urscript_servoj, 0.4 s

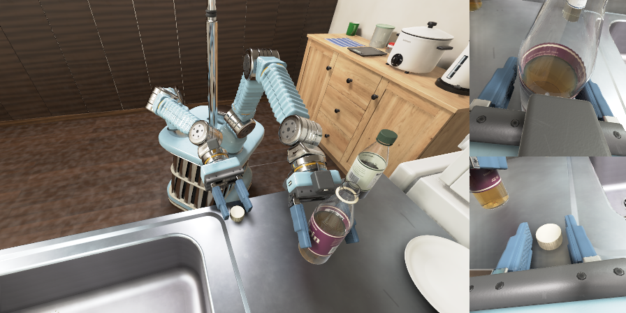R joints -40 74 44 43 -97 25 -132, 568 455 823, 59 77 -24, 79 -61 -1, 45. L joints -21 14 -64 83 23 10 -27, 574 642 877, 75 54 -38, 59 -81 0, 78. Torso joints 251. Camera 837 574 1243, -67 -33 -66, -48 88 5
servoj([-0.6965, 1.2887, 0.7761, 0.7560, -1.6946, 0.4348, -2.3023]) # right
rq_move(132) # right
servoj([-0.3607, 0.2454, -1.1106, 1.4567, 0.3962, 0.1706, -0.4656]) # left
rq_move(44) # left
set_torso([0.251])

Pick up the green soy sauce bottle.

servoj([-0.3689, 0.2415, -1.1171, 1.4634, 0.3924, 0.1671, -0.4645]) # left
